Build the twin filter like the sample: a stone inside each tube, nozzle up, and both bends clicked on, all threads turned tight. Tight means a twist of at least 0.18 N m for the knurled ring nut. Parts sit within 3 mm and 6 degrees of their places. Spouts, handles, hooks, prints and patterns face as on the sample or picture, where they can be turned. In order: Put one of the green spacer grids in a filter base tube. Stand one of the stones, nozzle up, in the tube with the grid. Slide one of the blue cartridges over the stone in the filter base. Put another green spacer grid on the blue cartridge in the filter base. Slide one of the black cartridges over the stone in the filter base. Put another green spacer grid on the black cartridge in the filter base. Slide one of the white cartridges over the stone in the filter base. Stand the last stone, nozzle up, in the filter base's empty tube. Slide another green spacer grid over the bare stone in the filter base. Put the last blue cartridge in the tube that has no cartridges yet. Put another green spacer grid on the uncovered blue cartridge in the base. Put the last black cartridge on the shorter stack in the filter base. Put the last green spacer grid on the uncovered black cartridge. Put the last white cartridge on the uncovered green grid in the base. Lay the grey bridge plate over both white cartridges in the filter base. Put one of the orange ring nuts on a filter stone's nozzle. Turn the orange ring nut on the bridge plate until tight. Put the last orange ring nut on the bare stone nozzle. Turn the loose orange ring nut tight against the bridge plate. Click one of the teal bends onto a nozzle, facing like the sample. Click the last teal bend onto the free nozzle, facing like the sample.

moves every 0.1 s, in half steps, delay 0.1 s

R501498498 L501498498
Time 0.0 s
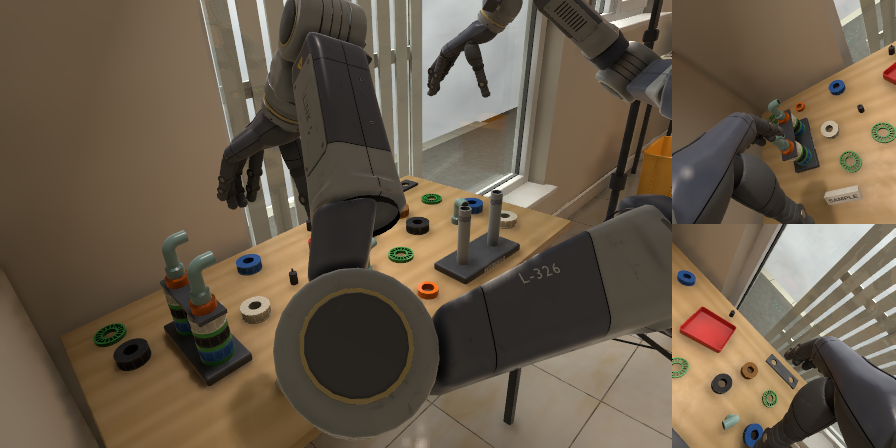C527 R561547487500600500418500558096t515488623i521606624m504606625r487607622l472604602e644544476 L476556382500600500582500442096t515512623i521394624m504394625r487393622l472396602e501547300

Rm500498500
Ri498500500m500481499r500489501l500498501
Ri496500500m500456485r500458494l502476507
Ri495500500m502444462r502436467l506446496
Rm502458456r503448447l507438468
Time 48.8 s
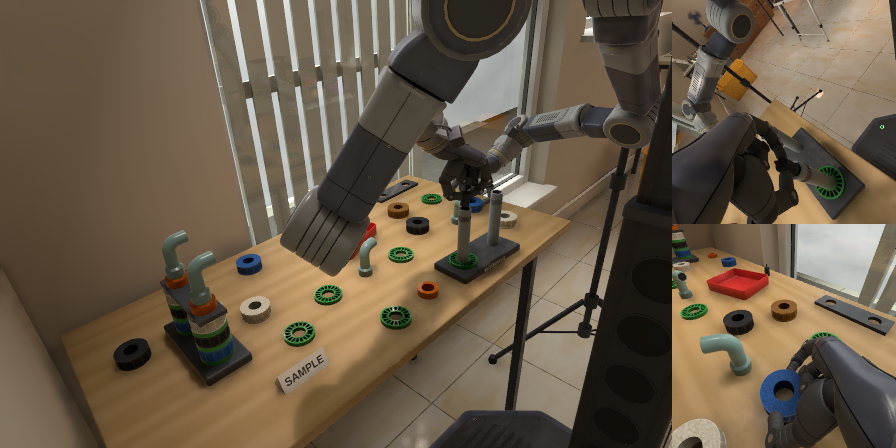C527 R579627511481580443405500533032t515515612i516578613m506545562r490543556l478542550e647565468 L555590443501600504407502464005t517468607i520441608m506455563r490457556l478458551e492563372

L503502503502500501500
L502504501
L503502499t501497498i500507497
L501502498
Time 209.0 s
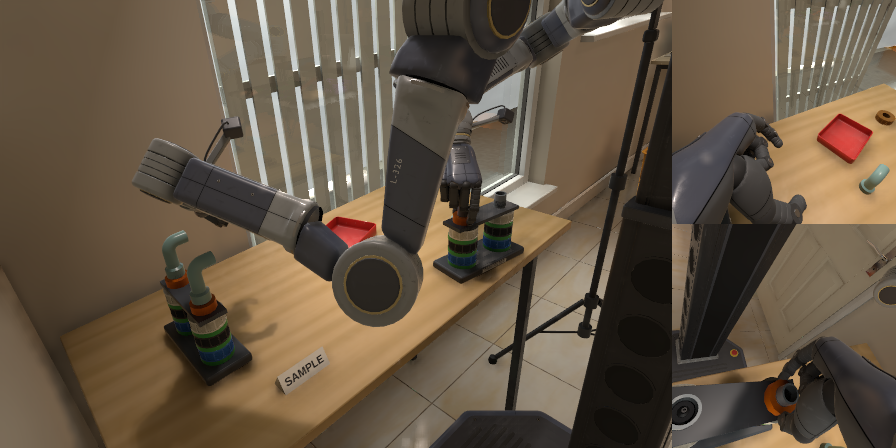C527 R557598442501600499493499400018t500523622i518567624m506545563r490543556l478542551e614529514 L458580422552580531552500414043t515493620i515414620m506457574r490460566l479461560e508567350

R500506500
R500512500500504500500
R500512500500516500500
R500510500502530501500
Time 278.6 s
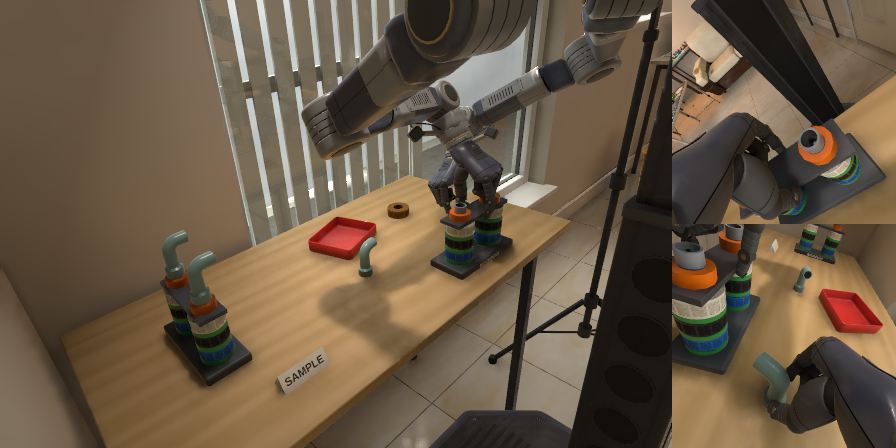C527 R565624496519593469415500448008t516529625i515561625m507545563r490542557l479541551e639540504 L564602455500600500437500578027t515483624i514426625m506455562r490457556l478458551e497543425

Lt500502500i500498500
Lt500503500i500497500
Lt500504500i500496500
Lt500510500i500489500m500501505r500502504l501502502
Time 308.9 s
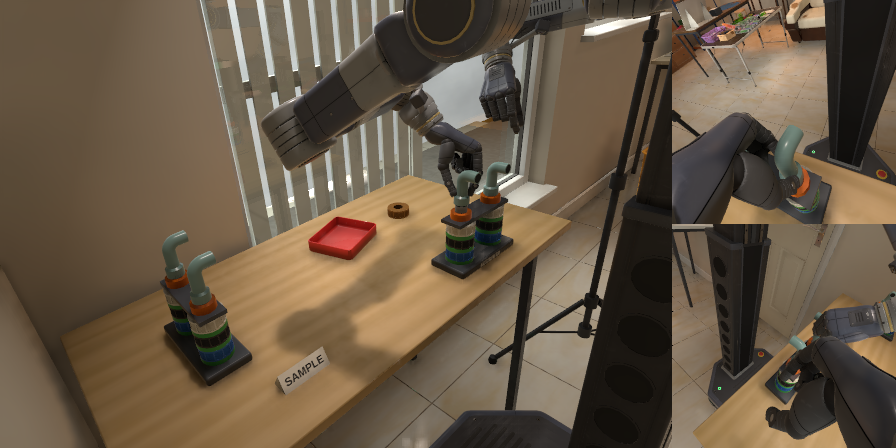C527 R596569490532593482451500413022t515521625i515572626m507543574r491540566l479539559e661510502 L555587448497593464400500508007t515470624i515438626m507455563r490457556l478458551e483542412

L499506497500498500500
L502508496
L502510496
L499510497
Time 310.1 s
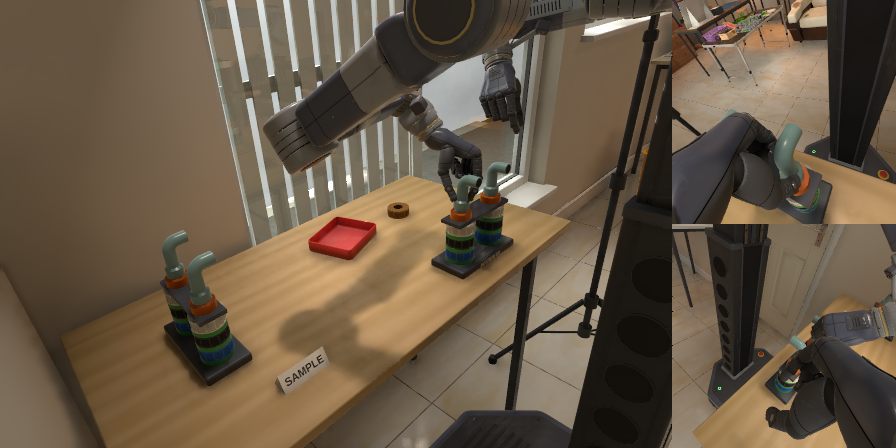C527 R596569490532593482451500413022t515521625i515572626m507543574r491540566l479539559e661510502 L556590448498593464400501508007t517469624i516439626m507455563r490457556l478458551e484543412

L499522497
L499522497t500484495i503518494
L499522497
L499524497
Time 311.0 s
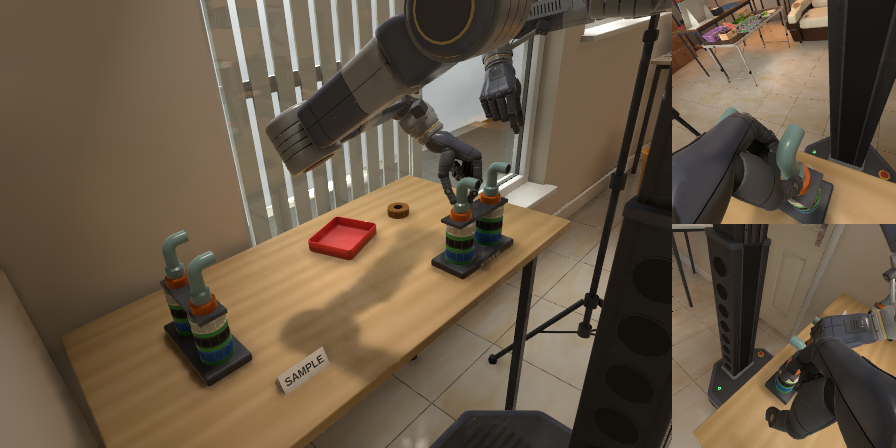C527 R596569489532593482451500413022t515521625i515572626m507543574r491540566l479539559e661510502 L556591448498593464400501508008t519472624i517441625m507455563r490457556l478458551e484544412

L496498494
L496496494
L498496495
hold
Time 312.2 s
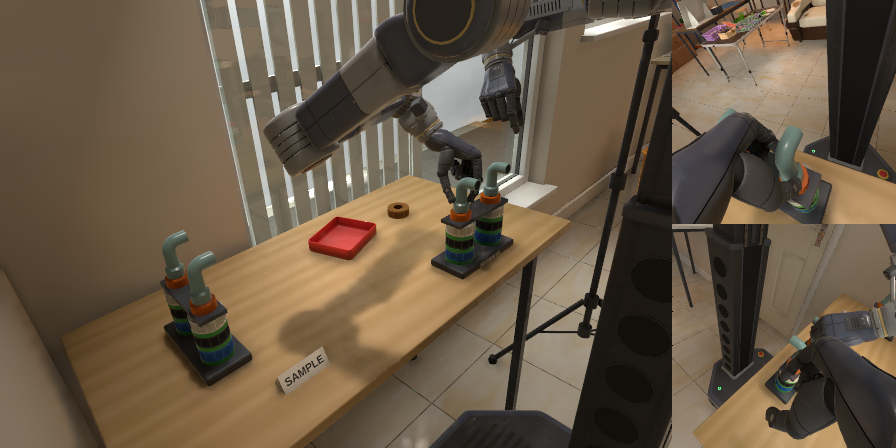C527 R596569490532593482451500413022t515521625i515572626m507543574r491540566l479539559e661510502 L555590448498593464400500508012t517473624i516437626m507455563r490457556l478458551e484544411

Lt499505500i499491500m500501506r501503503l501503503
Lr500502506l500501504
Lt499501500m500500506r500501504l501501503
Lm500500506r500500503l500499504
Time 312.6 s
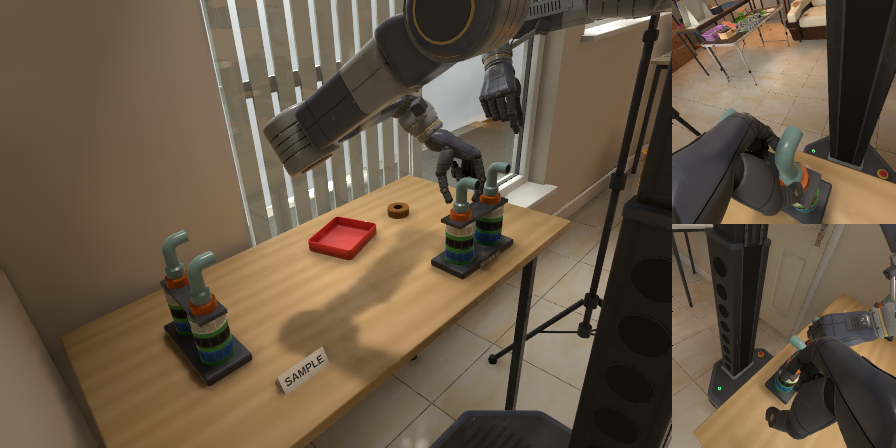C527 R596569490532593482451500413022t515521625i515572626m507543574r491540566l479539559e661510502 L555590448497593464400500508021t516478624i515428626m507456568r490460559l478460553e484544411

Lr500500502l501501504
Lr500500502l501501504
Li500501499r500500502
Lm500500501r500500502
L501496498r500500502l500500501
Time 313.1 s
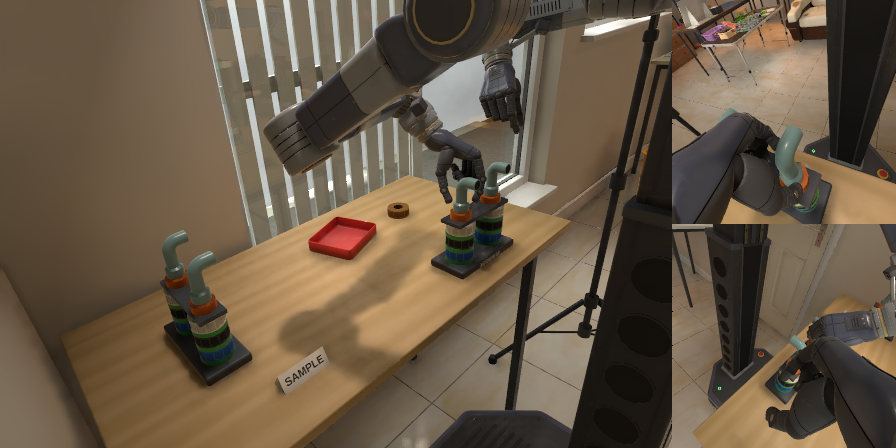C527 R596569490532593482451500413022t515521625i515572626m507543574r491540566l479539559e661510502 L555590448497593464400500508022t516479624i515427626m507456573r490460564l479461559e484544411

L499488502r500500502e497488507
L499474506
L501458512
L500444509
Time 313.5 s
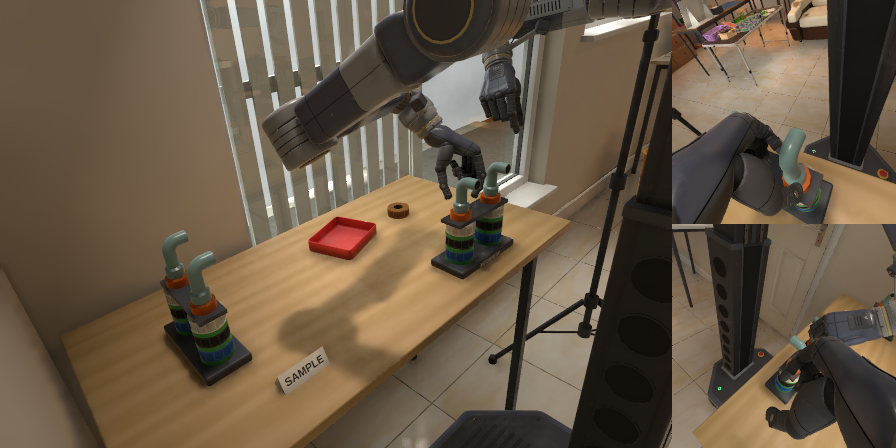C527 R596569490532593482451500413022t515521625i515572626m507543574r491540566l479539559e661510502 L555588449497593464400500508022t516479624i515428625m507457574r490460566l479461560e483542413

L499434502
L498436486e485474504
L495446463e477480488
L489462441
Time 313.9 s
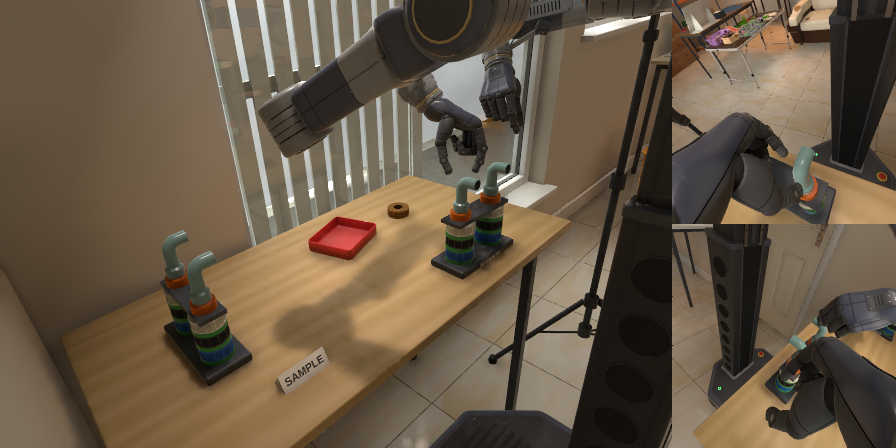C527 R596569490532593482451500413022t515521625i515572626m507543574r491540566l479539559e661510502 L555574449497593464400500508022t516479624i515428625m507457574r490460566l479461560e482537415

L487480420
L484492408
L484496403e472514424
L486500408e478510427
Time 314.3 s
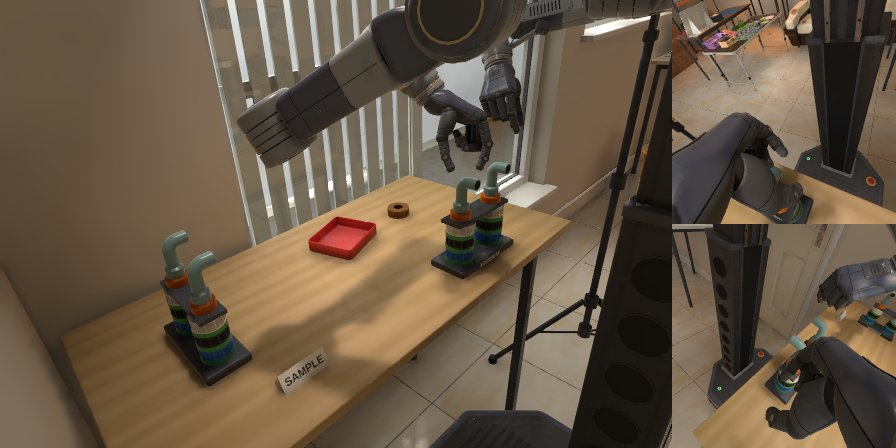C527 R596569490532593482451500413022t515521625i515572626m507543574r491540566l479539559e661510502 L552569434498593464400500507022t516479624i515428625m507457574r490460566l479461560e476538404

L488500423e486510433
L491500441e490506448
L494500458
L498500475
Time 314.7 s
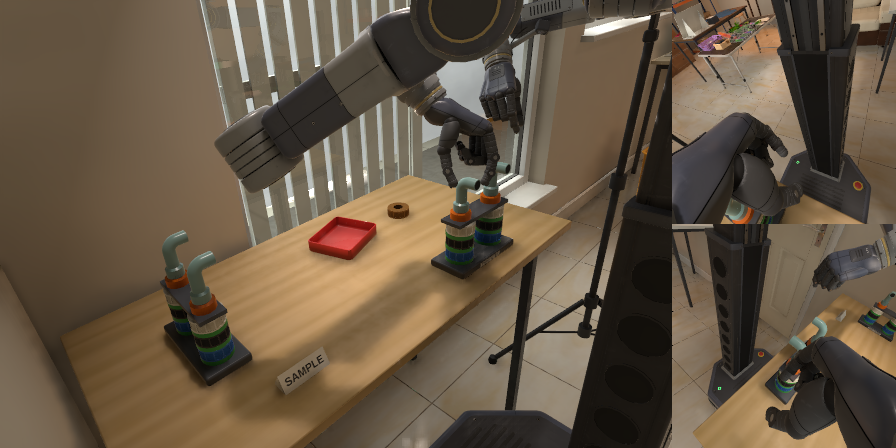C527 R596569489532593482451500413022t515521625i515572626m507543574r491540566l479539559e661510502 L550569417498593464400500507022t516479624i515428625m507457574r490460566l479461560e472540389

hold
hold
hold
hold
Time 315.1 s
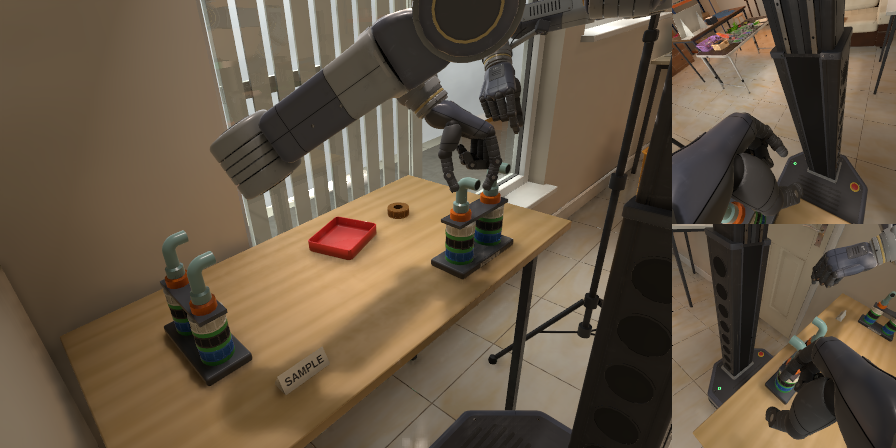C527 R596569490532593482451500413022t515521625i515572626m507543574r491540566l479539559e661510502 L549569414498593464400500508022t516479624i515428625m507457574r490460566l479461560e471540386

hold
hold
hold
hold
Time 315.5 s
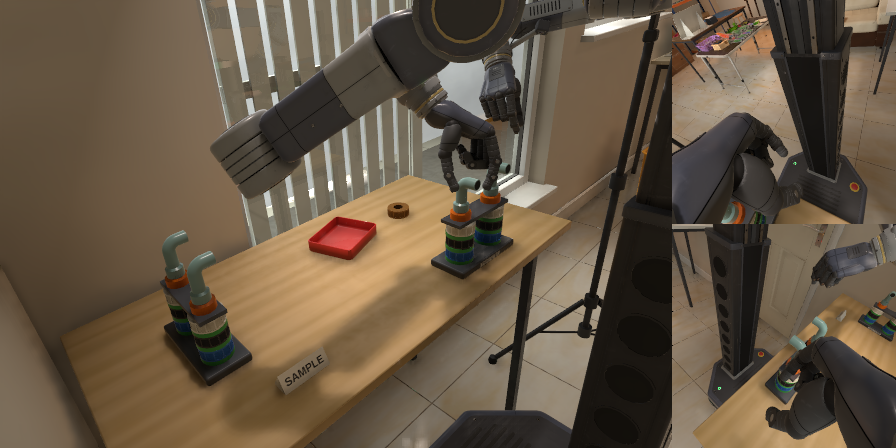C527 R596569490532593482451500413022t515521625i515572626m507543574r491540566l479539559e661510502 L549569414497593464400500508022t516479624i515428625m507457574r490460566l479461560e471540386

hold
hold
hold
hold
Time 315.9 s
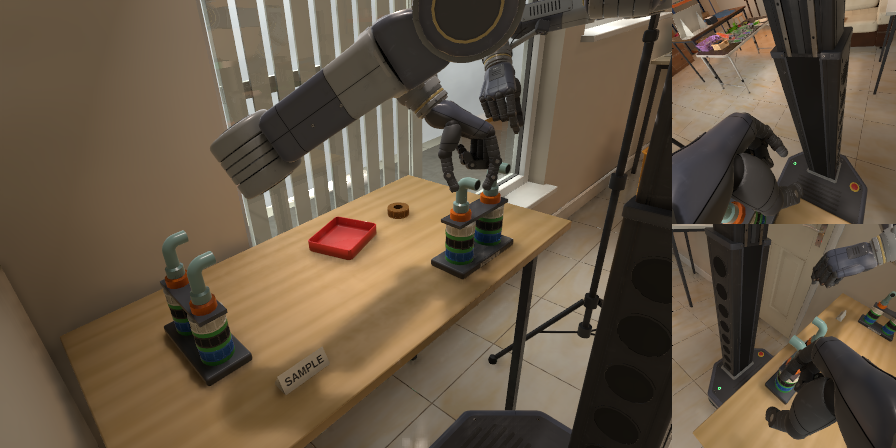C527 R596569490532593482451500413022t515521625i515572626m507543574r491540566l479539559e661510502 L549569414497593464400500508022t516479624i515428625m507457574r490460566l479461560e471540386

done
